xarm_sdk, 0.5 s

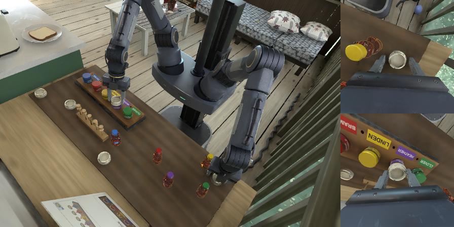R 497 -106 869, 18 10 -98, -51 86 -1, 50. L 438 456 812, -12 -3 -99, -27 96 0, 68. Base. Camera 888 457 1577, -55 -35 -75, -66 74 13
right.set_servo_cartesian([497.4, -105.9, 868.9, -179.7, 12.2, -149.5])
right.set_gripper_position(388)
left.set_servo_cartesian([438.4, 456.0, 811.8, 180.0, -7.0, -164.5])
left.set_gripper_position(524)
base.move(0.0, 0.0, 0.0)

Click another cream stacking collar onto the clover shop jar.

right.set_servo_cartesian([495.3, -106.7, 851.2, -179.8, 12.1, -149.5])
right.set_gripper_position(292)
left.set_servo_cartesian([438.7, 456.3, 809.9, 180.0, -7.0, -164.5])
left.set_gripper_position(292)
